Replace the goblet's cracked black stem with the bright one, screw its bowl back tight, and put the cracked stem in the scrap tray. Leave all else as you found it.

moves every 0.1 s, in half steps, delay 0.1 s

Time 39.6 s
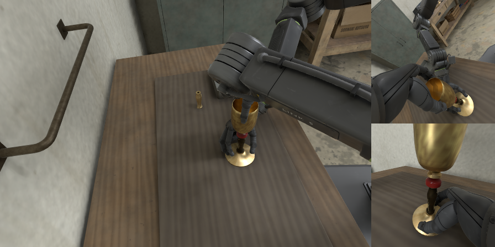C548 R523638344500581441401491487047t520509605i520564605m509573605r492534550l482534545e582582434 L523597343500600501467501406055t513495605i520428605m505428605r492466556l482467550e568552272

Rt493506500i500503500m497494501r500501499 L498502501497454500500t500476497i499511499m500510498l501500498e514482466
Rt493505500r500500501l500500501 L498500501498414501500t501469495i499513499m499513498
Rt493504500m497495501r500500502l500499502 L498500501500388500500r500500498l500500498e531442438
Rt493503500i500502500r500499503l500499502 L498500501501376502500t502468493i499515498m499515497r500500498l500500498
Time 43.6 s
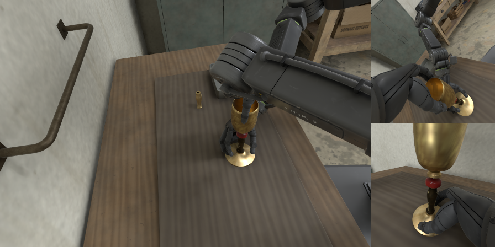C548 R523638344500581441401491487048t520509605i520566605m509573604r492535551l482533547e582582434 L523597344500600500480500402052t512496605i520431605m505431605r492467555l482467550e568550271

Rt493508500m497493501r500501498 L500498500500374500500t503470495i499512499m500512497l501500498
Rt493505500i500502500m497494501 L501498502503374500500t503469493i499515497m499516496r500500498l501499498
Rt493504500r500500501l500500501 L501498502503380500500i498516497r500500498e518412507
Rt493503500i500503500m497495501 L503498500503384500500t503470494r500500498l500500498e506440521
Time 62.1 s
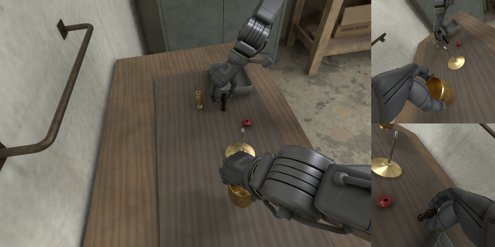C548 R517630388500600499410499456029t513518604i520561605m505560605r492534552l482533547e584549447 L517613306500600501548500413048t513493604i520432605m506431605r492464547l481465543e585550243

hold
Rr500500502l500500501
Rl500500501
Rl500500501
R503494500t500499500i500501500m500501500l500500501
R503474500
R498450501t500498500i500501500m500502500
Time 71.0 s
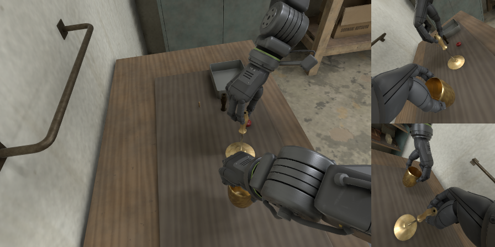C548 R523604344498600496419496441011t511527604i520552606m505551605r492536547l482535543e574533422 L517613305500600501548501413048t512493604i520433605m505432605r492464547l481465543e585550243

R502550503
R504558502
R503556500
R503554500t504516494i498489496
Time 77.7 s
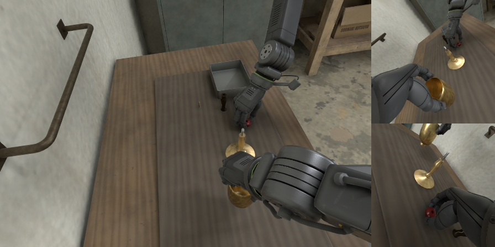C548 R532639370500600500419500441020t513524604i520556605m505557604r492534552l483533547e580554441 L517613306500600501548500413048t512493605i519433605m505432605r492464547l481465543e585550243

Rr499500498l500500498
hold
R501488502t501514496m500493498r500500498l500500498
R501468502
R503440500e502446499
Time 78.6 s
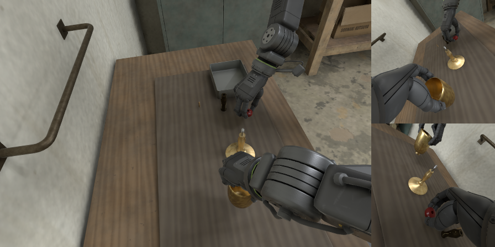C548 R532623370499600500419500441020t512524604i520556605m505557605r492535548l482534544e582541443 L517613306500600501548501413048t512493605i519433605m505432605r492464547l481465543e585549243

R489400456r499501499l500501499
R478426426
R470458405
R466484397
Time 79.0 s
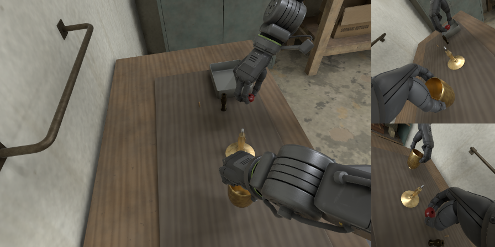C548 R529607362500600500419500441020t512524604i520556605m505557605r491535547l482535543e579533435 L517613306500600501548500413048t512493605i519433605m505432605r492464547l481465543e585549244

R468500403
R477512424
R488524451
R496526478
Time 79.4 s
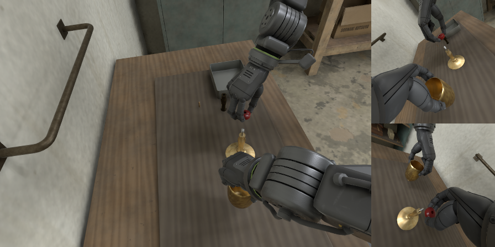C548 R524607346501600500419501441020t512524604i520556605m505557605r491535547l482535543e574535424 L516613305500600501548501413048t512493605i519433605m505432605r492464547l481465543e585549243

R498518494
R500508500
hold
hold
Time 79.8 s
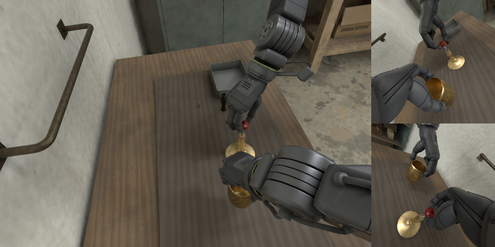C548 R523610343500600500419500441020t512524604i520556605m505557605r491535547l482535543e573538420 L517613306500600501548501413048t512493605i519433605m505432605r492464547l481465543e585549243

hold
R504500502500500503500 Lt501471495i499514498m500514497
R505504504501500504500e499498496
R507506502502500506500
R506508501
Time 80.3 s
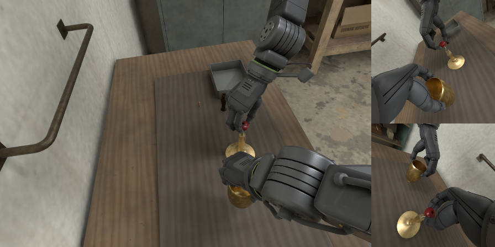C548 R523611343499600500419499441020t512524604i520556605m505557605r491535547l482535543e573538420 L517613305500600501548501413048t511493605i520433605m505432605r492464547l481465543e585549243

R504510502
R502512503
R502510503
R502510503
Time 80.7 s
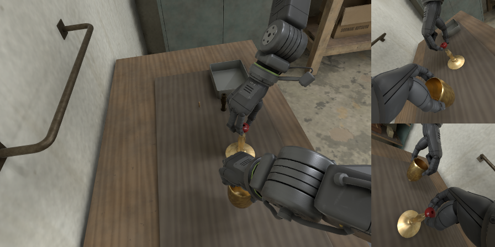C548 R523613343498600501419498441020t512524604i520556605m505557605r491535547l482535543e572539420 L517613305500600501548501413048t511493605i520433605m505431605r492464547l481465543e585549243

R501510502
R501510502
R503510500
R504512502
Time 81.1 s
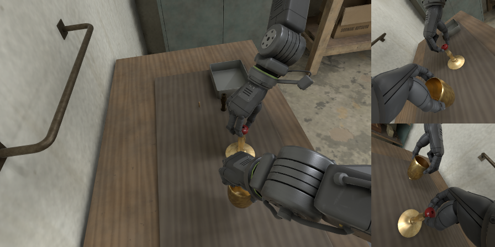C548 R523615344497600501419498441020t512524604i520556605m505557605r491535547l482535543e572539420 L517613306500600501548501413048t511493605i520433605m505431605r492464547l481465543e585549243

R504514502 Lt503472495
R501510502
R503506500
hold
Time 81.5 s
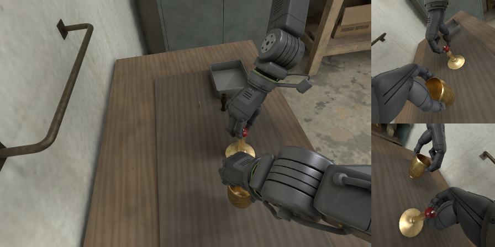C548 R523617344497600501419498441020t512524604i520556605m505557605r491535547l482535543e572541419 L516613306500600501548501413048t512493605i520433605m505432605r492464547l481465543e585549243

hold
hold
R502500503t502510497i499494498m500494498 L505486506498486501500
R502500503497500500500t501503499i500498499m500498499 L507474512497470500500
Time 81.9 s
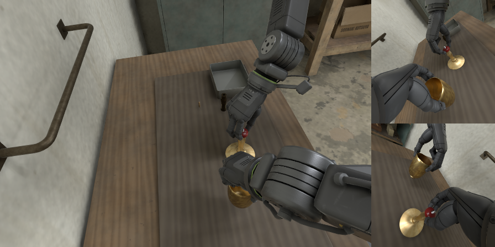C548 R523618343497600501419498441020t512524604i520556605m505557605r491535547l482535543e572541419 L517613305500600501548501413048t512493605i520433605m505432605r492464547l481465543e585549243

R502506503488508497500t500499500i500501500m500501500 L509466515500458500500
R502512506475516494500 L511464517500456500500
R500518507468524492500t500499500i500502500m500501500 L509464518500456500500
R500520507464526490500i500501500 L509464518500456500500
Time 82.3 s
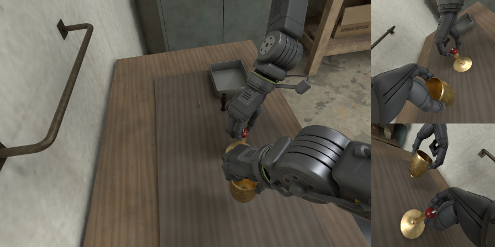C548 R523618343499600494417496445023t512522604i520557605m505558605r491535547l482535543e572544422 L518608307500600500566500425048t512493605i520433605m505432605r492464547l481465543e586543243

R500518507464526490500t500496500i500504500m500504500 L509464518500454500500
R500518507464526490500r500498502l500499501 L511464517500454500500
R502518506465526491500t500491500i500508500m500509500r500499505l500498505 L511464517500454500500
R502520506465524491500t500496500i500503500m500502500r500499504l500499504 L509466518500454500500
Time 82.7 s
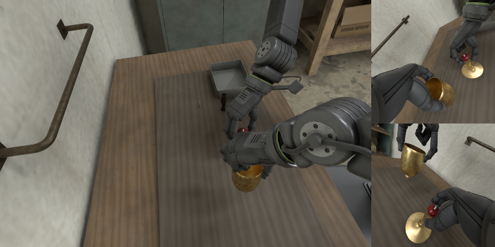C548 R523622344503595470408491462030t512519604i520561605m505562605r491534548l481534543e574557430 L519601311500600500586500449048t512493605i520433605m505432605r492464547l481465543e587535245

R502520506464524490500t500493500i500506500m500506500 L507468520500454500500
R502520506464524490500t500497500i500502500m500501500r500500502l501499502 L507470520500454500500e485474527
R502522506467524490500t500495500i500505500m500504500l501499502 L507470520500456500500e485472529
R502524506472520494500l501499502 L507472522500456500500e480474536
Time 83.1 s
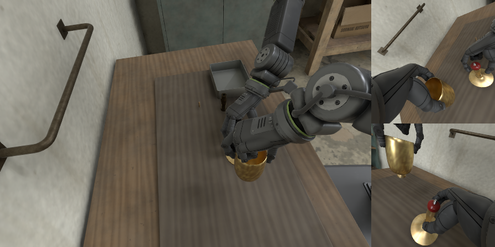C548 R523625344503588453403491476042t512513604i520566605m505567605r491534552l481533547e577566434 L520597313500600500596500471048t512493605i520433605m505432605r492464547l481465543e585532247

R502536503482514496500r500500502 L508476524500456500500e478478540
R503548500l500500501 L507480525500454500500e474478545
R502550499r500500502 L506482528499454498500
R502544499 L507482532499454498500
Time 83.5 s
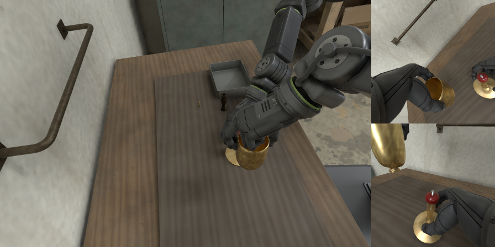C548 R523631344501581441401492487047t512510604i520569605m505569605r491534554l482532549e581576436 L521593317500600500600500498048t512493605i520433605m505432605r492464547l481465543e582528253

R501534502 L507484535500456500500
R503526500 L507488538500456500500e475472570
R503524500 L506492541500456500500e478464580
R503528500 L505494542500456500500e481462590
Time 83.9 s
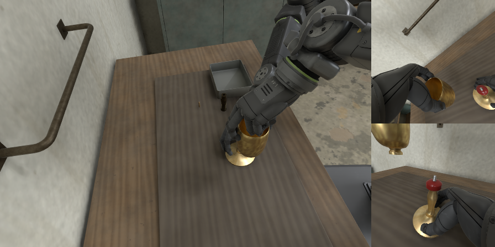C548 R523637344501581441401491487049t515508604i520569605m506570604r491534555l482532550e582581434 L522590324501600500595499530048t512493605i520433605m505432605r492464547l481465543e576522267

R503528500m498499501 L500498543499456498500t504472495e484466593
Rt494502500m498498502 L499500544499456498500e488470595
L499502544499454498500e490476596
Rt493504500i499499500m497499502 L500502543500454500500e495480595
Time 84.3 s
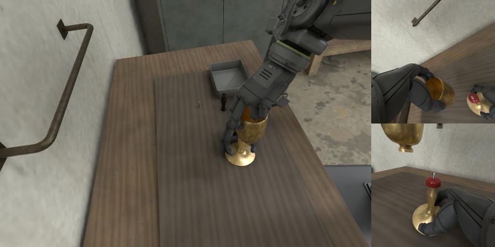C548 R523638344500580441401490487052t518507604i520569605m508573604r491534555l482532550e582582434 L523590332501600500584499555048t514493605i520433605m505432605r492464547l481465543e574516284

Rt494510500i499496500m497496501r500500499l501501500 L500502543500456500500e499486594
Rt495516499i499493500m497493500r500500497l501501498 L502502542500456500500t501472495i498513498e500494591
Rt495518499i500493500m497491500 L501506537500456500500e503498589
Rm497490500l501500498 L500510533500456500500e507498588
